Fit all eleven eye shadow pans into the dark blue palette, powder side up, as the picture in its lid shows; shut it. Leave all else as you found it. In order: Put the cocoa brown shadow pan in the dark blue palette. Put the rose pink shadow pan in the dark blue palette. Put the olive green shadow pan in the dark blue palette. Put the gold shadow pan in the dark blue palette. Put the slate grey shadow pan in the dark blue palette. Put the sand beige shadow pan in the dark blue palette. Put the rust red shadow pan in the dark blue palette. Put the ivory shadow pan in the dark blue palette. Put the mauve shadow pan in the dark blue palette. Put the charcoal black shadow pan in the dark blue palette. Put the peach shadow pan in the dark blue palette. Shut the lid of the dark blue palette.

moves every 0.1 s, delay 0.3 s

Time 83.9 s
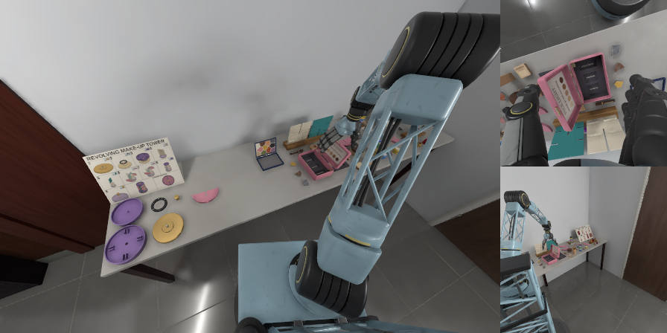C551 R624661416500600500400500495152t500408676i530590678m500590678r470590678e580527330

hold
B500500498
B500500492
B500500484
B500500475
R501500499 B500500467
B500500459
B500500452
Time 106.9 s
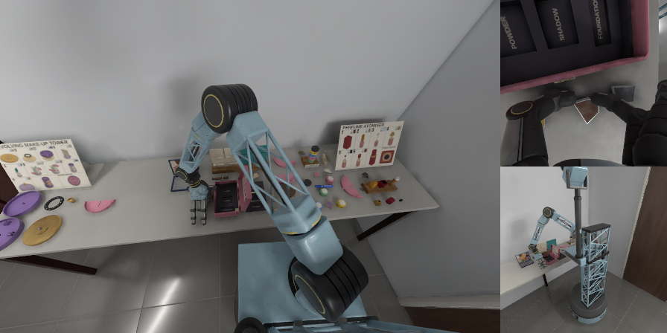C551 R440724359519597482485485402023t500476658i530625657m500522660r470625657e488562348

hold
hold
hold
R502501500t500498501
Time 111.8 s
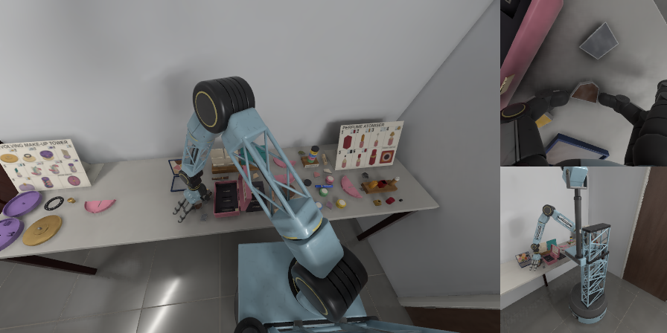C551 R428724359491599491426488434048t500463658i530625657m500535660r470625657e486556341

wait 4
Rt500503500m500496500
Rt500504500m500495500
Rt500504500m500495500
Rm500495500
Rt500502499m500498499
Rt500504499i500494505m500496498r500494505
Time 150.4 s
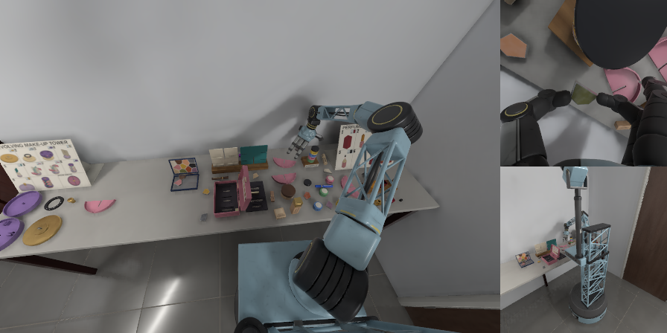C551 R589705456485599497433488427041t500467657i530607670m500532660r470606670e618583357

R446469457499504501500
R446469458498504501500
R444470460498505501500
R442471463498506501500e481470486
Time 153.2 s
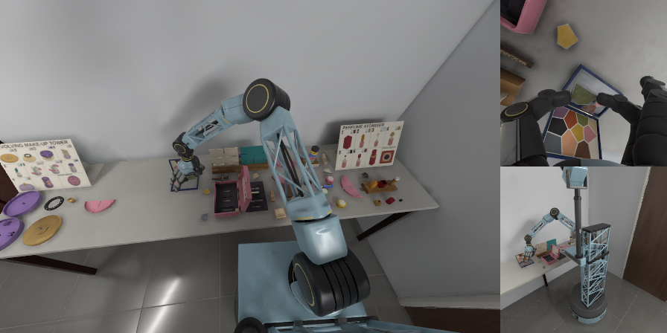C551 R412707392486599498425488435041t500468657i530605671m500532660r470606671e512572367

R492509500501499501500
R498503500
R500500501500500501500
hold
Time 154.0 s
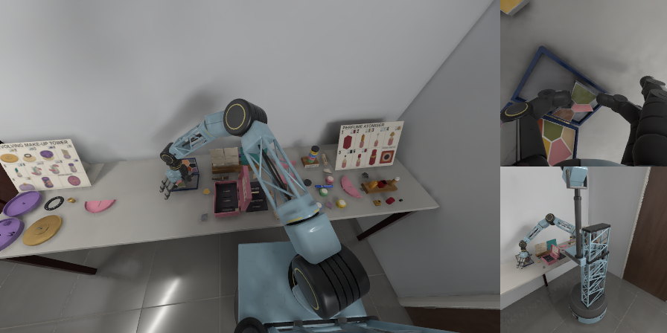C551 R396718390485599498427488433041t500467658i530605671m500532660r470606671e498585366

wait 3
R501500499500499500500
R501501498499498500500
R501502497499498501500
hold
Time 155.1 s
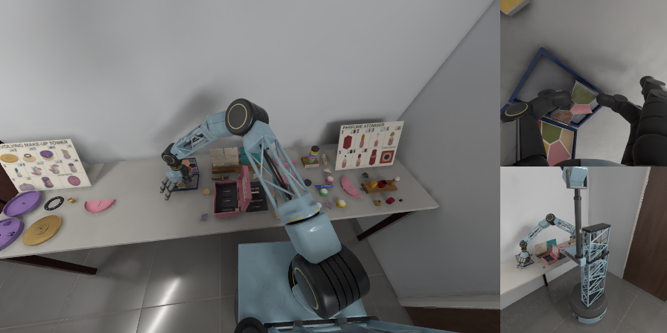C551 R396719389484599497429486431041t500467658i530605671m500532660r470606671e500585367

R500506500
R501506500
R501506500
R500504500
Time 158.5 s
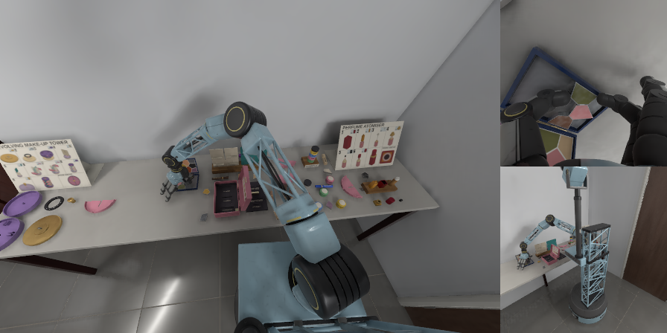C551 R395723388484599497429486431044t500466658i530605671m500533660r470606671e498588368

Ri500513490r500513491
R500498500500499500500i500508493r500509493
R501495500500498500500r500505496
R503490500500493500500i500505496
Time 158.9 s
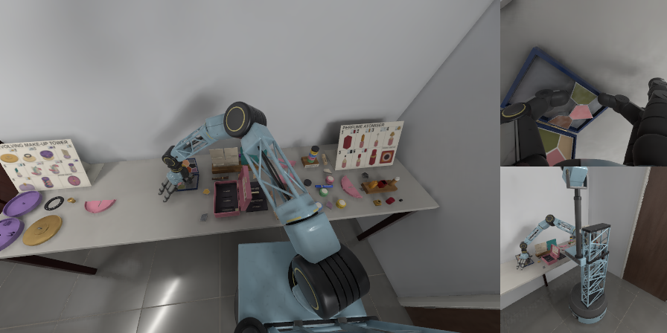C551 R395723388484599497429486431047t500464658i530616665m500534660r470615664e498588367

R506484499501486500500i500505496
R510481499501476501500
R513480498501467501500i500504497
R516482498500462502500
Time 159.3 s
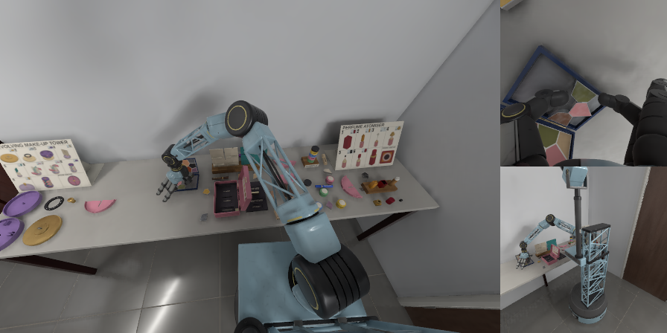C551 R396720388484599496433486427048t500463658i530620661m500534660r470624657e499587368

R516485497500459502500
R516489498500458502500
R516492498500457502500
R516494498499457502500
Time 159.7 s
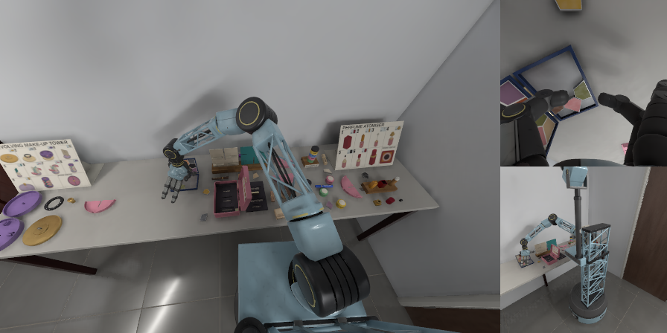C551 R401713387485598490474487404048t500463658i530624658m500535660r470624657e508587372

R517494498498457502500
R516496498498457502500
R516497497498458502500
R516498496498458501500
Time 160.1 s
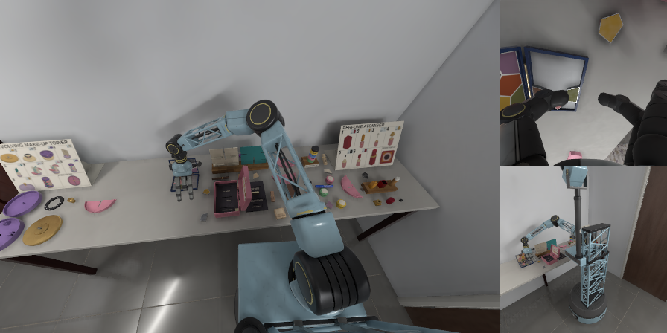C551 R408709386491598483533487407048t500463658i530624658m500535660r470624657e517593377

R516497497498457501500
R515499497497457500500
R515500497497457500500
R516500496498458500500
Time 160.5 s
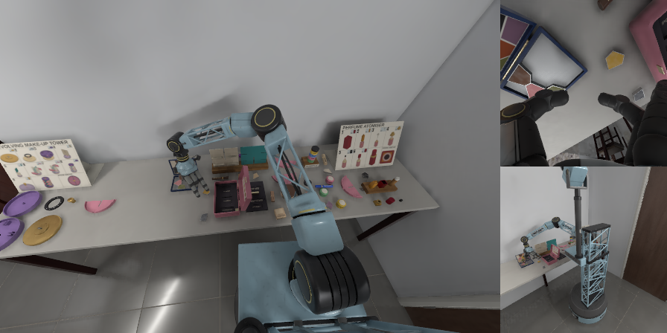C551 R414708385499598478575486436048t500463658i530624658m500535660r470624657e520599379

R516501496498458500500
R516503496498457500500
R516505496497457499500
R516506496498458499500
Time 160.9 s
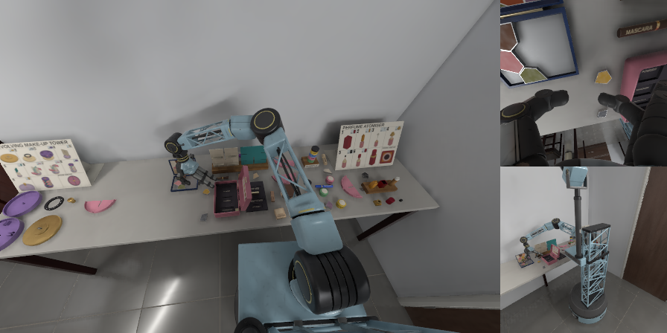C551 R422708384514597479599486498048t500463658i530624658m500535660r470624657e520603380

R516507495498458499500
R516511496498458498500
R517514496498458498500
R516516496499461498500
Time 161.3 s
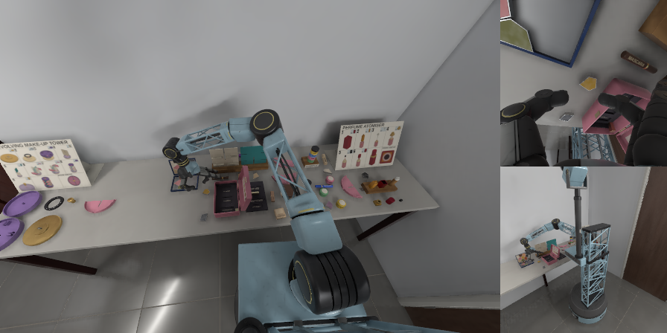C551 R428710382525596487583486554048t500463658i530624658m500535660r470624657e519605380

R514516497499466498500
R510514498499475498500
R506511499500485499500
R504507499500493500500
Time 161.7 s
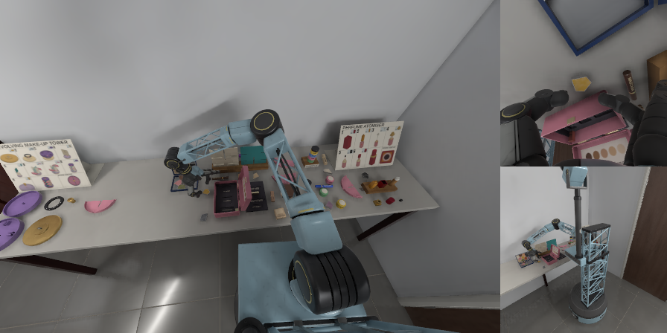C551 R435716381531595501540486591048t500463658i530624658m500535660r470624657e519605380

R502503499500497500500
hold
hold
hold
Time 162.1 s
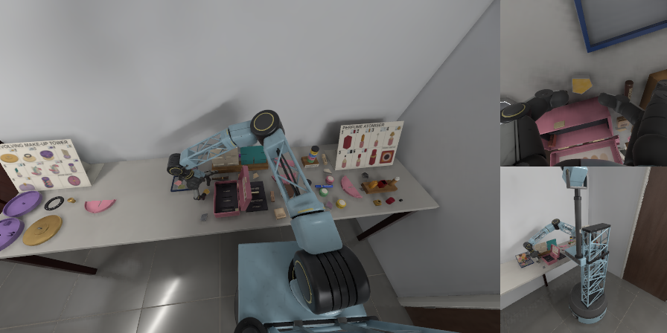C551 R437719381532595507521486597048t500463658i530624658m500535660r470624657e520606380

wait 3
R499501500500501500500t500503500m500497500
R498502500t500502500m500497499
R497504501500502500500t500507498i500498502m500488496r500495504
R497504501500502500500t500501499i500501499m500498500r500500499
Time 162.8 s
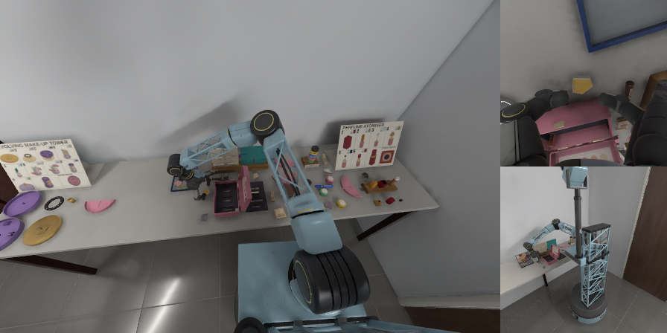C551 R437720381532595507520486597048t500463658i530624658m500534660r470624657e520606380

R497504501500502500500t500501500r500501499
R497503500500502500500
R497504500500502500500i500502498m500502501
R497504500500502500500
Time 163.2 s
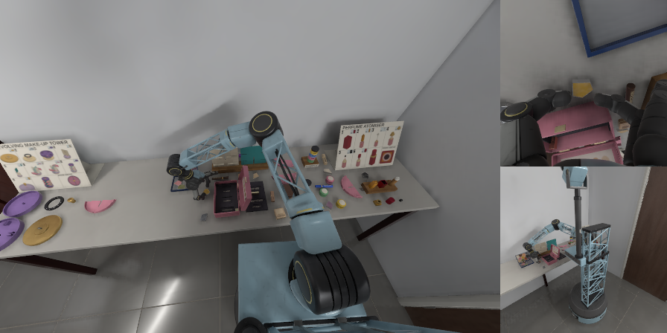C551 R436721381532595506523486596038t500467657i530623659m500528659r470622659e519607380

R498503500
R500502500i500503497
R501502500
R502502499
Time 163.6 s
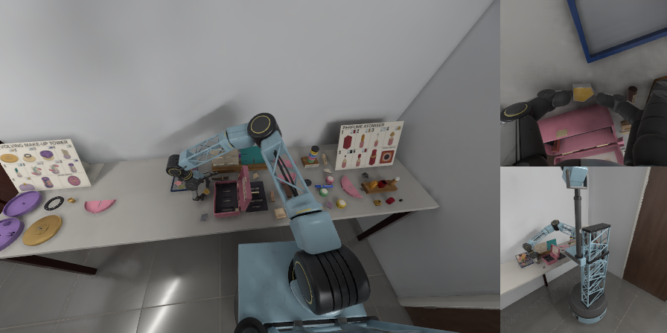C551 R435723381532594505525486596041t500467658i530622659m500531660r470625657e517609380

R502502499
R502502499
R502503500
hold
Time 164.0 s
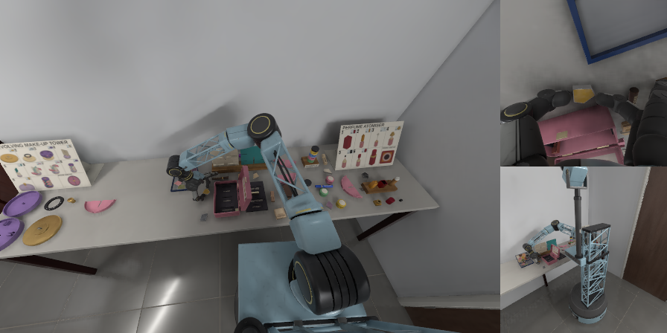C551 R435724381532594505525486596041t500467658i530622659m500531660r470624657e517609380

R500500500
hold
hold
hold
hold
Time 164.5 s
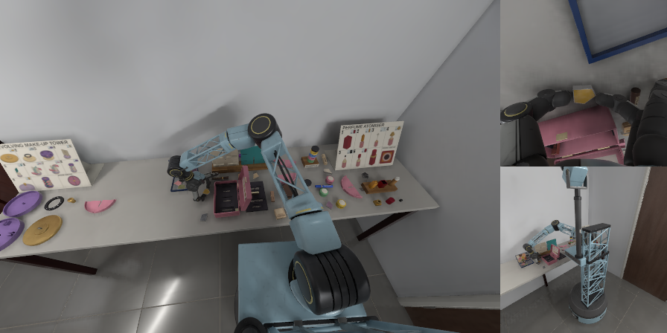C551 R435724381532595505525486596041t500467658i530622659m500531660r470624657e517609380

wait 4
Rt500504500i500502498m500497500
Rt500505500m500495500
Rt500505500
Rt500504500i500503497m500495500
Rt500499500m500499500
Rt500500499i500501499m500496498r500496504
R500499500500501500500i500498502r500493506
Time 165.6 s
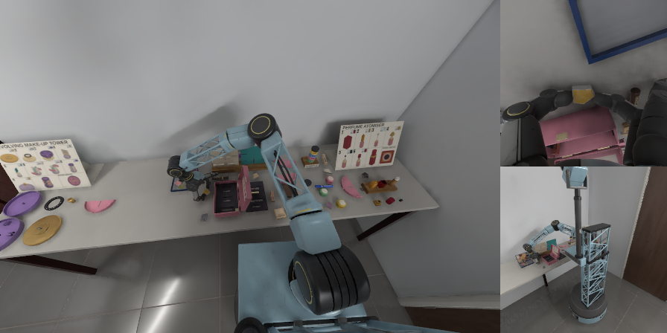C551 R435724381532595505525486596034t500470658i530621660m500527660r470624657e517609380

R499496500500502500500t500502499i500496503m500496499r500493506
R497489500501506500500i500496503r500493505
R493482501501513500500i500496503r500493505
R489476502501522500500i500495504m500496499r500493505
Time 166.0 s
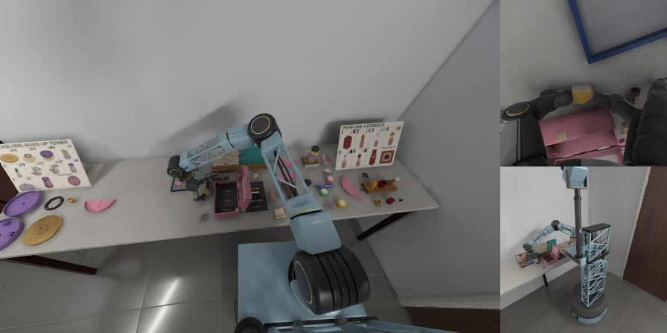C551 R435724381532594505526486596033t500470658i530620662m500526660r470622660e517609380

R485474503501530499500t500503499i500495504r500492505
R484476505501536498500i500497502
R483480506501539498500i500501499r500495503
R485484506501540499500
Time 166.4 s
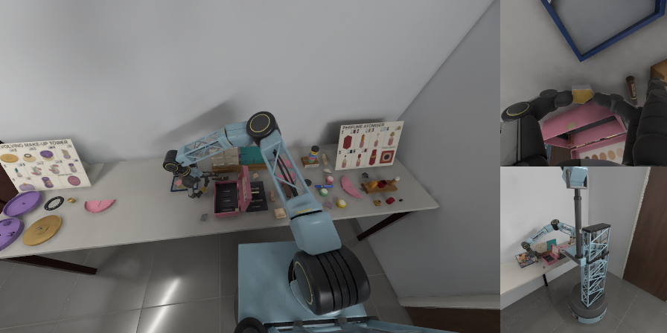C551 R433718381533595501542485590032t500470658i530615665m500526660r470613666e516607380

R485487506501540500500
R486490506500540500500
R487493507500540500500
R488496506500541500500
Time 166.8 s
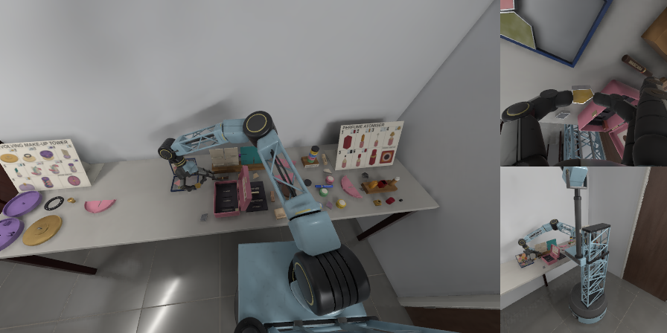C551 R426709383530594483585482550032t500471657i530610669m500526660r470606671e513605378

R488497505500541501500
R488499505500541501500
R489500506500541501500
R489501505500541501500
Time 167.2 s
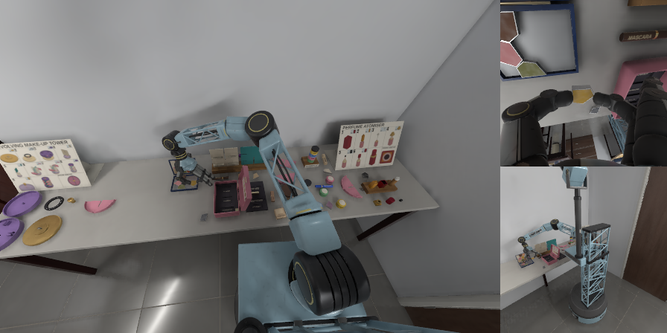C551 R420706385516594470598482496032t500471657i530610669m500526660r470606671e515606379

R489501504500541501500
R489502504501541501500
R489503504501541501500
R489503505501541502500
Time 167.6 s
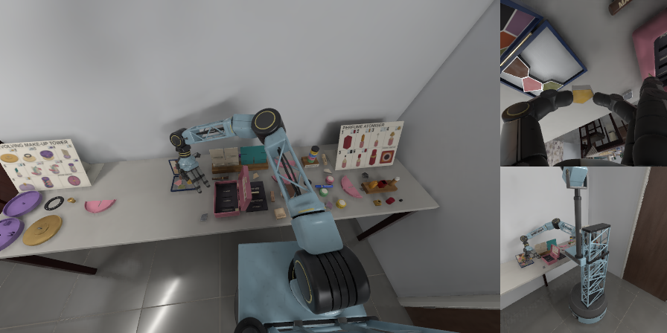C551 R414707387497594467580483443032t500471657i530610669m500526661r470606671e521604380

R488504505501541501500
R488505505502540501500
R487507506502539500500
R487509508501539500500
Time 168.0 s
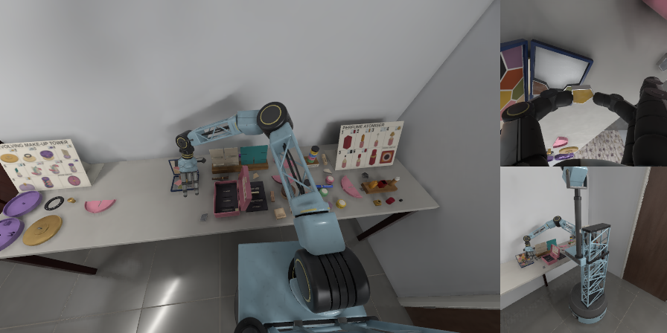C551 R409708389478594475536484408032t500471657i530610669m500526661r470606671e526597380

R487511511501538500500
R487513513501536500500
R488515513501531500500
R490515511500524500500
